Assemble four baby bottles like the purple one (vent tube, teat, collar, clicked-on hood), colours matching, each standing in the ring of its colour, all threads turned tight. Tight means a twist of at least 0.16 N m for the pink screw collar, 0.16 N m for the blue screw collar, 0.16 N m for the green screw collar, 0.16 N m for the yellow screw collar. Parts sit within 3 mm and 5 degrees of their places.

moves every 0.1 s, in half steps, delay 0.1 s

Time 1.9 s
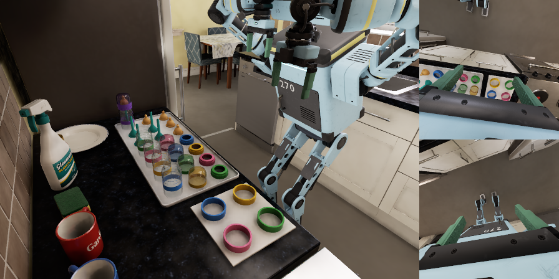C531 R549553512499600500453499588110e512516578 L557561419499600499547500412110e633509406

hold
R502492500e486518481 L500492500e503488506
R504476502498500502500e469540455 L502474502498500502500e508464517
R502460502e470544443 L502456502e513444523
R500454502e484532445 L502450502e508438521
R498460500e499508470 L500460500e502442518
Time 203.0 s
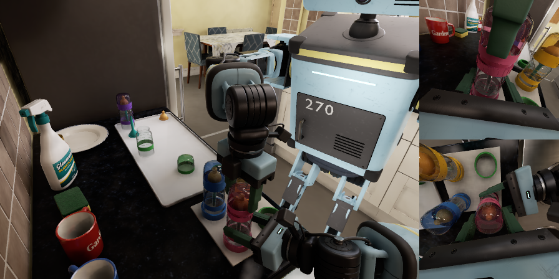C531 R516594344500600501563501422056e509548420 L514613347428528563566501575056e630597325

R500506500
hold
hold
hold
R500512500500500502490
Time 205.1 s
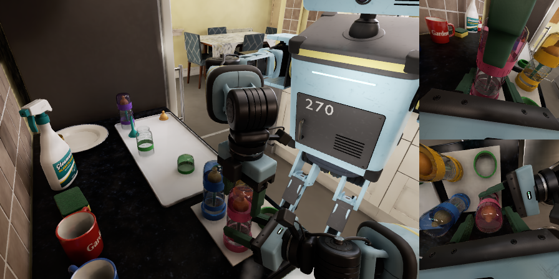C531 R516594344499600501562501422070e509548420 L514613347428528563566501575064e630597325

R498464502
R498446504500500500503
R489444513500494500500 L504498498
R477462527500486500500 L511496491
R463480544500478500500 L526492479
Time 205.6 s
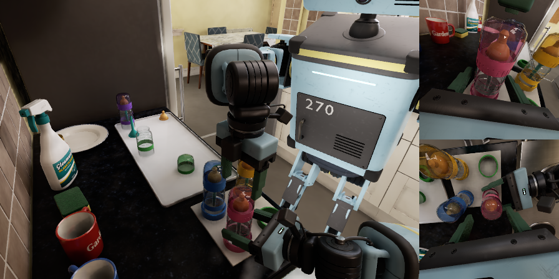C531 R512582348499600500568501427073e507542422 L516613346428528563566501575074e631597325

R448492562500470500500 L543484465
R441498573500464500500 L560472457498500498500
R440500577502462500500 L572460460496500496500
R438500577502462500500 L577448470493500493500
R438502575500462500500 L576442480491500487500
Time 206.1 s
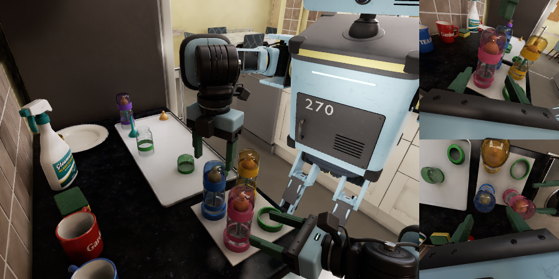C531 R497581366499600501587501451073e493543441 L532604336428532562566501575074e647591318

R438504575500462500500 L575438488488500485500
R438504577502462500500 L576438492488500483500
R440508577502462500500 L578436492488502483500
R440514575500464500500 L578436492488502485500
R438520575500464500500e482508574 L576438492489500487500
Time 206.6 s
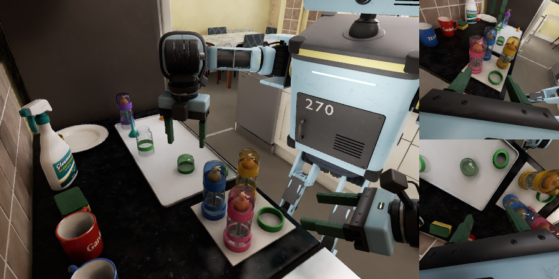C531 R479584389499600500599501488073e484546462 L555585333434551556565500576074e664575312

R438522575500462500500e486506574 L572440492489500487500
R438520575500462500500 L564446493491502487500
R438520575500462500500 L554454494493502489500
R438520575502462500500 L540468496493500493500
R438522575502462500500 L524480495495500494500
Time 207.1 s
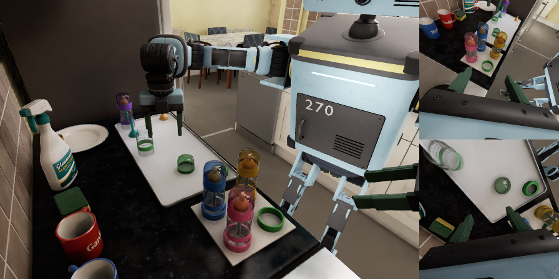C531 R463589408500600501598500521073e482549481 L569573331439561551565501576074e675565311

R440522575500462500500 L512490497
R440520575500462500500 L504496500
R445518566500466500500
R454518555500472500500 L500500500
R468518540500480502500
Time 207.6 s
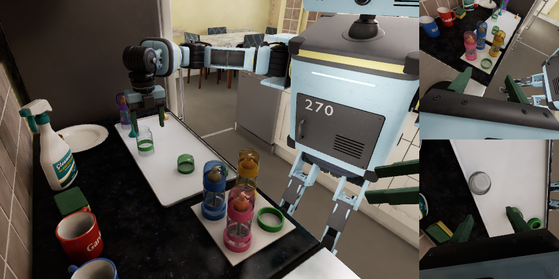C531 R448595426500600500586500551073e483552494 L571572331440562551565500576074e676564311

R480514524500488502500
R489510513500494500500
hold
hold
R500500500
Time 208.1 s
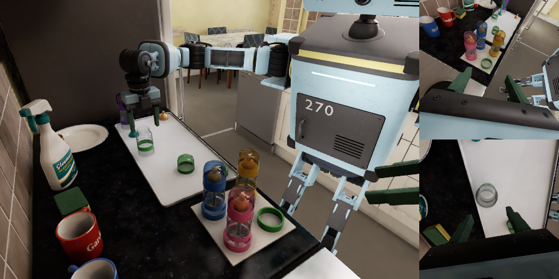C531 R445597430500600500583500556073e484552497 L571572331440562551565500576074e676564311

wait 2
R493508509
R488516519
R483526528
R481532530500498500500
R488538519
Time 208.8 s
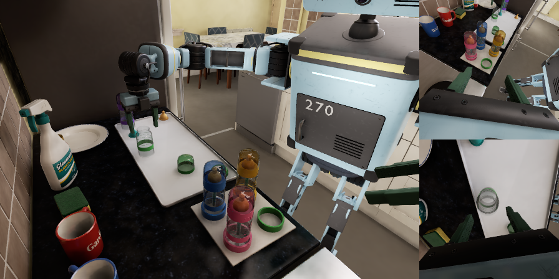C531 R442602436500600500582500557073e484554500 L571572331440562551565500576074e676564311

R497542506
R500532500
R500518500
R500508500
R500502500
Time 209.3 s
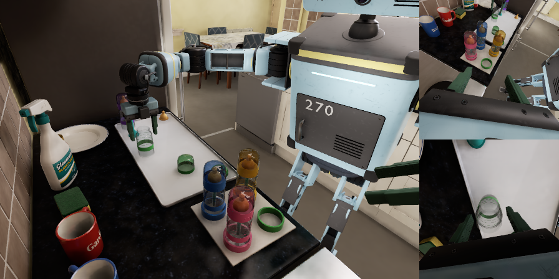C531 R441609436500600500582500557073e484556501 L571572331440562551565500576074e676564311

hold
R500500498500500500477
hold
R500500500
hold
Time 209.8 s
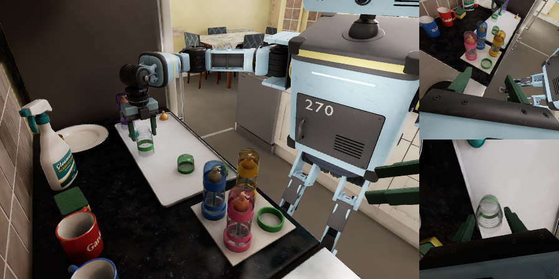C531 R441609436500600500582500557056e484557500 L571572331440562551565500576074e676564311

hold
hold
R500488500e500488498 L500500500526474479484e504488500
R504474498500498500500 L500500500552450456500
R517460486500492500500 L500498500559440449500
R535454472502486500500 L500502500559440449500
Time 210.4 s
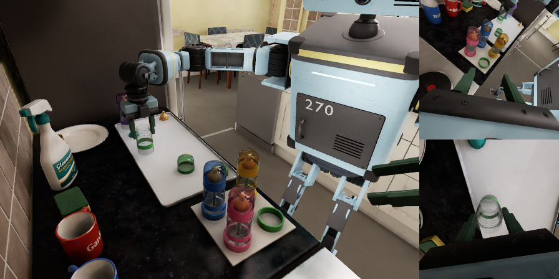C531 R442606436500600501582500558056e484554500 L571572331441562551542469585058e677561311

R554450456500476500500 L500500500561440449500
R568454444500468498500 L500500498561440449500
R574458440500466498500 L500498500559440449500
R574458438500466500500 L500500500561440449500
R574456440500466500500 L500500500561440449500
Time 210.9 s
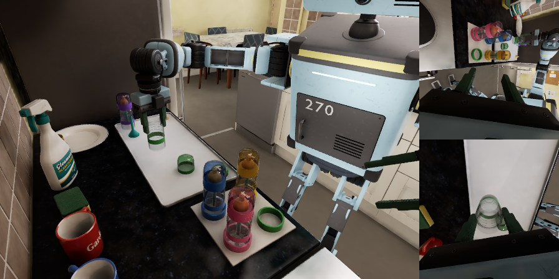C531 R460592420500600501561500579056e483551493 L571572331440562551462422550058e677558311

R576456440500466500500 L502500500561438447500e506482501
R576456438500466500500 L500500500561438447500
R574456440500466498500 L500500500559440449500
R574458440500466498500e502472439 L500502500561440449500
R574456438500466500500e506456443 L500498500555444454500
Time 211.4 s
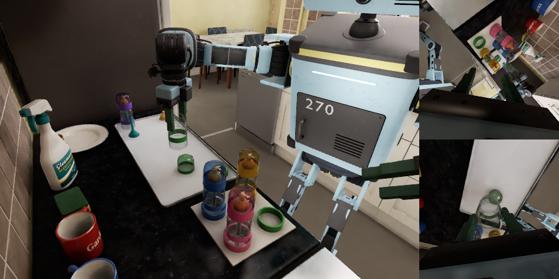C531 R479581405500600501535499594056e482545478 L571572331441562551422441480058e678555311

R576456438500466500500e511450436 L500500500535466470500
R576456440500466498500e517446434 L500500500513488489500
R576456440500466498500e521452433 L500500500
R574460440500466500500e523466431
R576466438500464500500e529464431
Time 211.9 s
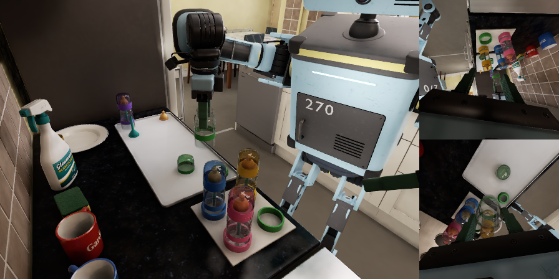C531 R502567387499600501500499600056e487532460 L571572331441562551420463452058e678554311

R578476437500464500500e535462430
R580484435498464500500e537472430
R580496435500464498500e537490430
R574504440500466498500e538498427
R568508444498470500500e538500438
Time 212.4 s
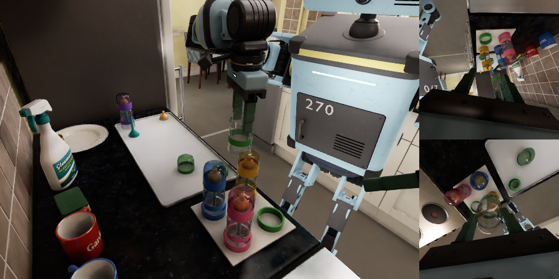C531 R521564371500600502469498595056e498526440 L571572331441562551420463452058e678554311

R554526456498476500500
R539546470500482500500
R530574477500486500500
R524592481500488500500
R522598482500490498500
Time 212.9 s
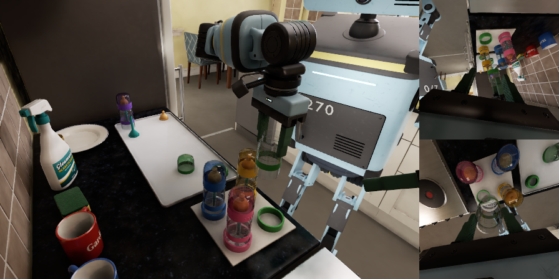C531 R534577361499600501451498587056e502534430 L571572331441562551420463452058e678554311

R522594482498490498500
R519582488498492500500
R511564493
R506542495500498500500
R502524498
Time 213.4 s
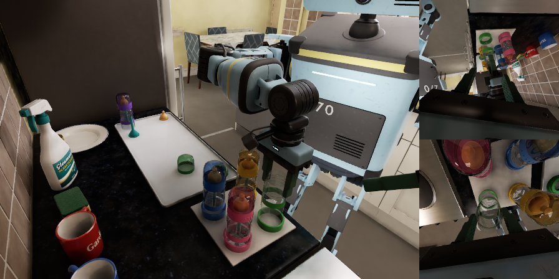C531 R538599357499600501446499584056e503545426 L571572331441562551420463452058e678554311

R500512500
R500504500
hold
R500500500
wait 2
R500502500
R498506498
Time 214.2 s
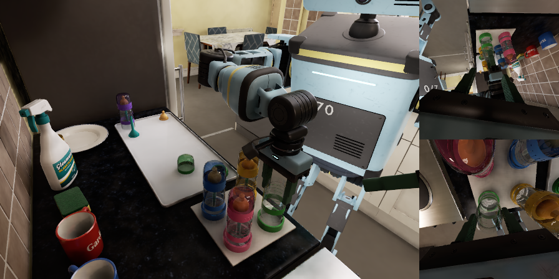C531 R538602357499600501445499584056e503546426 L571572331441562551420463452058e678554311

R498508498
R500510498
R500512500
R500512500
R500510500
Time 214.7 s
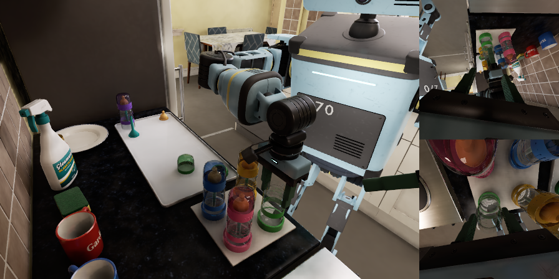C531 R538605357499600501445499584056e503547425 L571572331441562551420463452058e678554311

R500510500
R500510500
R500512500
R500512500
R500510500
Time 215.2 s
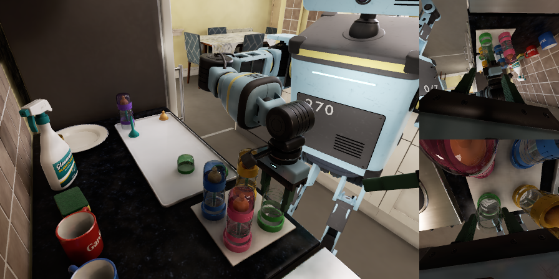C531 R538608357499600501445499584056e503549425 L571572331441562551420463452058e678554311

R500506500
hold
hold
R500504500500500500514
hold
hold
